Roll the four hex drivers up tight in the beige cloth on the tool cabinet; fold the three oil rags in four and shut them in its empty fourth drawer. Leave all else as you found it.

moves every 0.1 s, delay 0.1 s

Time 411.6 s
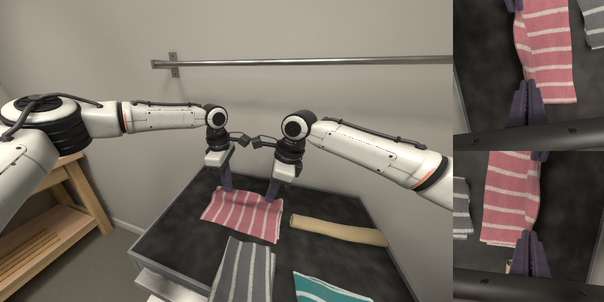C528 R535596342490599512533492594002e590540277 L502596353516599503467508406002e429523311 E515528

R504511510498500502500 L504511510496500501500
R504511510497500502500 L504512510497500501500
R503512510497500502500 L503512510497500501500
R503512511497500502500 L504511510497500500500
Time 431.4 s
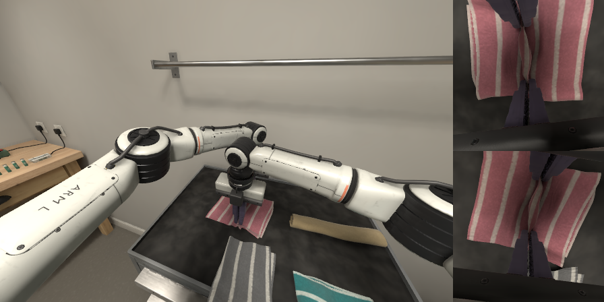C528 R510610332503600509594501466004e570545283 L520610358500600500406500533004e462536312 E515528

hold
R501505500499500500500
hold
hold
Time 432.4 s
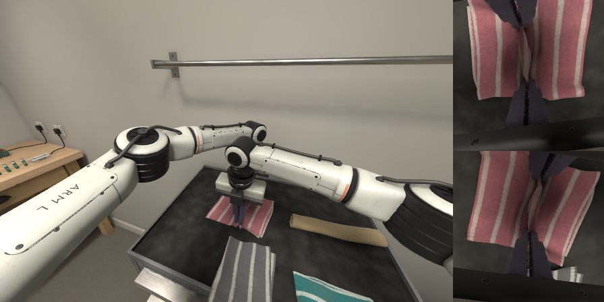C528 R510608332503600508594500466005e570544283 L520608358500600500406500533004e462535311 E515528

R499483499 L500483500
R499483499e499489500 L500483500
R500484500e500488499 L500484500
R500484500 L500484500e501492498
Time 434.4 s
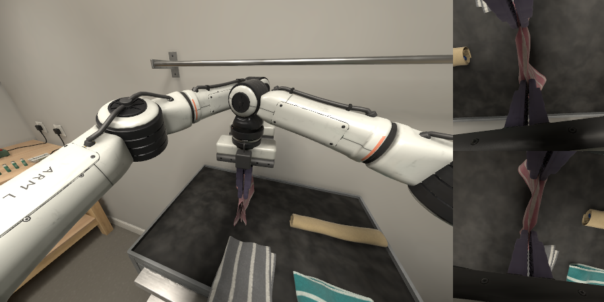C528 R512579330502600509597500476005e570529282 L518579357499600498403500523004e463522308 E515528

hold
hold
hold
hold
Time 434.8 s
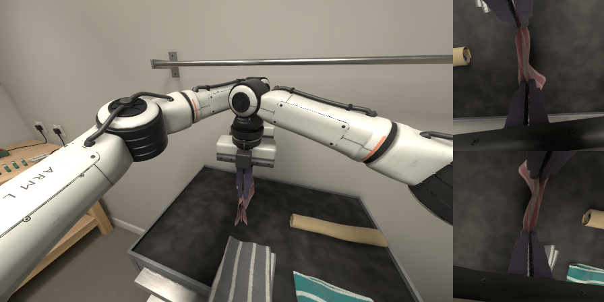C528 R512579330502600509597500476005e570529282 L518579357499600498403500523004e463522308 E515528

hold
hold
hold
hold
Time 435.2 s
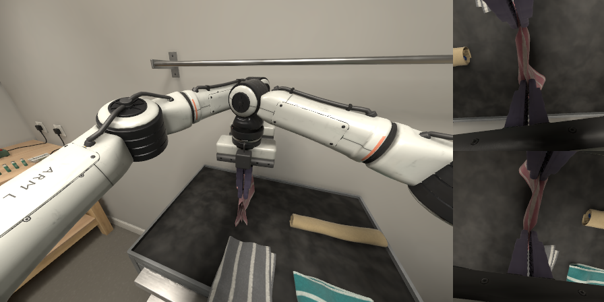C528 R512579330502600509597500476005e570529282 L518579357499600498403500523004e463522308 E515528

hold
hold
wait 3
R502500499500497500500 L499499499500497499500
R504499498500494500500 L498498498499494499500
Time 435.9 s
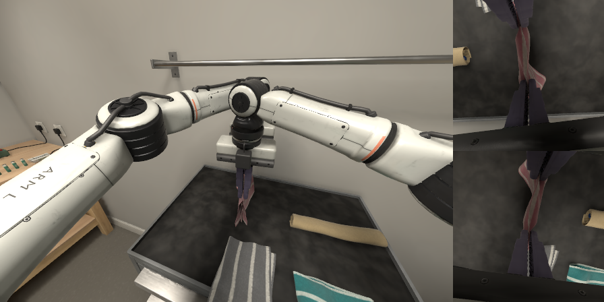C528 R512579330502600509598500478005e571529282 L518579357500600499402500522004e463522308 E515528

R507497496500490500500 L496497497499490500500e495494500
R510496494500487500500 L496497495499487500500
R511496493500485500500 L495496493500485500500
R511497493499484499500 L495496493499484500500
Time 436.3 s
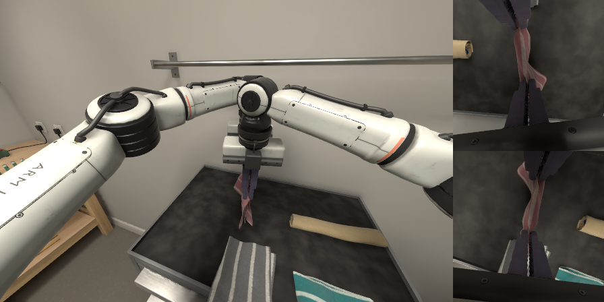C528 R516578328500600509600500496005e576529280 L516578355500600498400500503004e458519309 E515528

R511497493499484499500 L495496493499484500500
R511497494500484500500 L496497492499484500500
R511497494500484500500 L496497491499484500500
R511497494499484500500 L496497490499484500500e489492499
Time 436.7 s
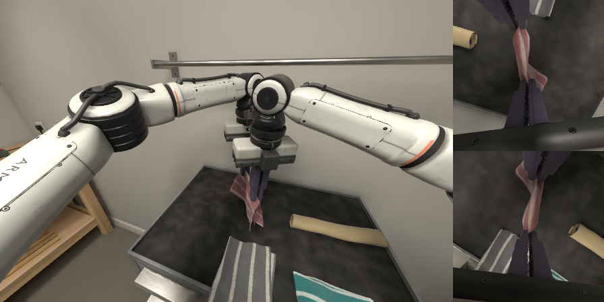C528 R521577325498600509598500521005e582530279 L514577351501600497402500479004e453518309 E515528

R510497494499484500500 L497498490499485500500
R510498493500485500500e512498495 L497498490499484500500
R510499494500485499500 L498499489499484500500
R510499494500484500500 L498498488499484500500
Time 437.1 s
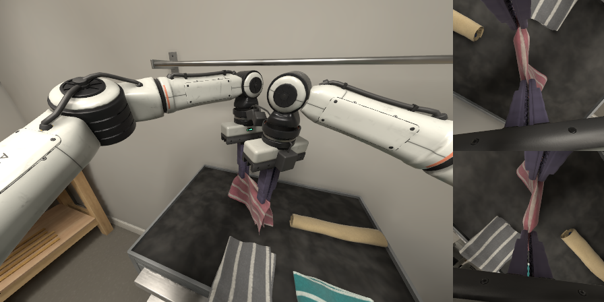C528 R525576322497600508590500543005e587530277 L513576347502600496410500456004e449514308 E515528

R510499494500484500500 L498499487499484500500
R510499494500484500500e511496494 L498499486500484500500
R510499494499484500500e512491492 L498499485500485500500
R511498494500484500500e511494493 L498498485499485500500
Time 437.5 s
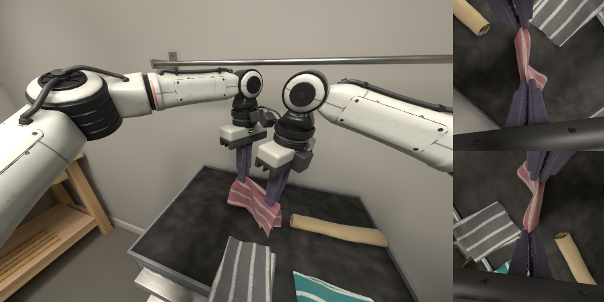C528 R530575319495600506577500564004e593529274 L512575340503600497423500436004e444512308 E515528

R511499495500485500500 L499499484499484500500e491490495
R510500495500485500500 L500499483499484500500
R509499495500484500500 L499499482499484500500
R509499495500484500500 L499500482499484500500
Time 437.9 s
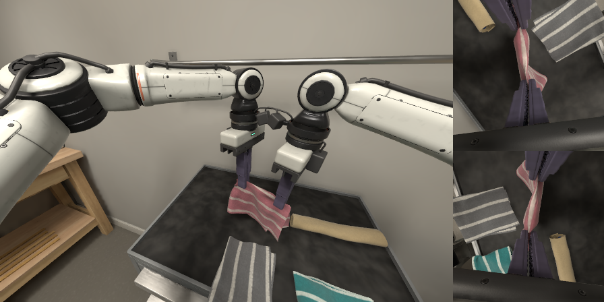C528 R534575317493600506562500579004e596529272 L512575334504600497439500421004e441509306 E515528

R508500495500484500500 L499500483500484500500
R507500495500484499500 L500499483500484500500
R506500495500485499500 L500499482499484500500
R505500496500485500500 L499500482499484500500e495490494
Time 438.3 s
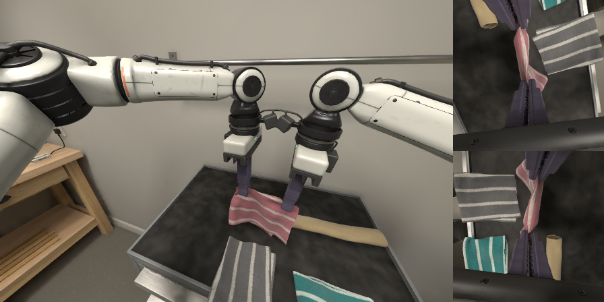C528 R537575315492600504538500592004e600531270 L512574325505600498462500407004e437505304 E515528

R504500497500484501500e505496496 L500500483499485500500e497488493
R503500497500484501500e505491495 L501500483500485501500e499490493
R502499496500484501500 L501500482500484502500e501491494
R502499496500484501500 L501500482499484501500e502491494
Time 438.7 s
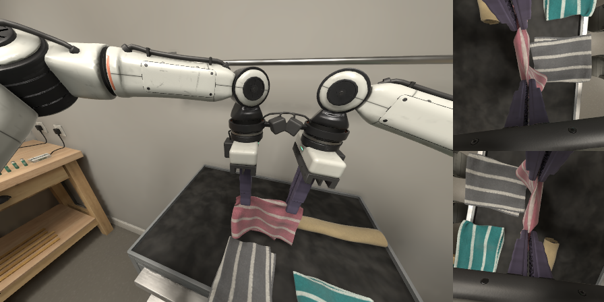C528 R539575314490600501515500599004e602529268 L512574317504600499486500401004e437500301 E515528

R503500497500485500500 L502500481499484501500
R503501497500485500500 L503499481500484501500
R502500497500484501500 L503499481500485501500
R502500497500484501500 L503500481499485501500
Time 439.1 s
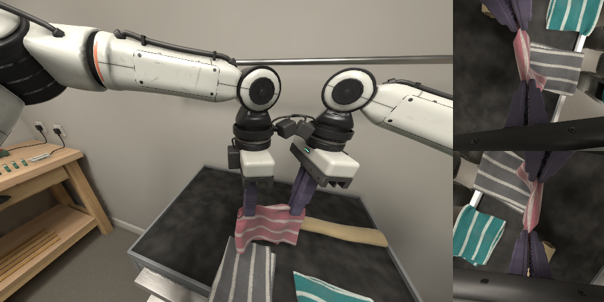C528 R540575312489599499491500600004e603531268 L513574309503600500509499400004e438496298 E515528

R502500497499484500500e500500500 L503500482499484501500
R501500497499484500500e501495498 L504500483499484501500
R500500497500485501500e501491497 L504500482500484501500
R500500497500485501500 L504500483500484501500
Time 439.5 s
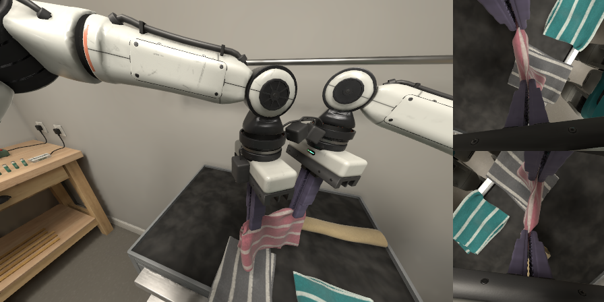C528 R540575311489599496467500594004e603529268 L515574301501600500533499406004e441492294 E515528

R500500496500484501500 L504500483499485501500e509489490
R499500497500484501500 L504500485499485501500
R498500497500485500500 L504500485499484501500
R497501496500484500500e497495501 L503500485498484502500
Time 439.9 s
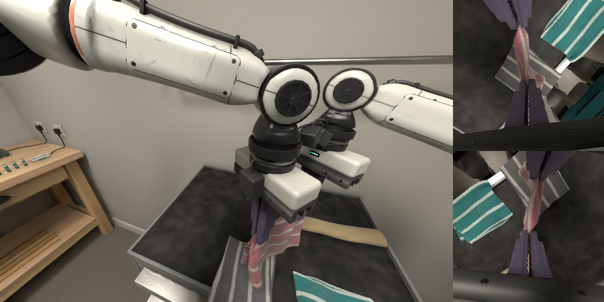C528 R540575309490599493446500584004e602530268 L517575294500600499555499416004e444488291 E515528

R496501496500484500500e497489499 L504500485498484501500
R496500496500485500500e496493501 L505501485499484501500
R495500496500485500500e495498503 L505501486499485501500
R494501496499484501500 L505500486498485501500e507497497
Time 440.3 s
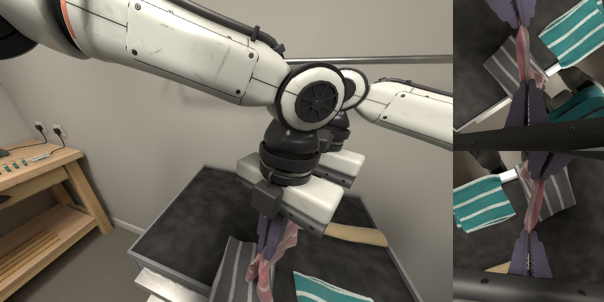C528 R538575308492599491429500571004e601527268 L519575289498600497571499430004e447486288 E515528

R493501496499484501500 L505501486498484501500e505501501
R492501497500484500500e493496504 L505501487499484501500e506501500
R491501496500484500500e493491502 L505501487499485501500e506502500
R491500496500485500500e493493503 L506500488499485501500e505503502
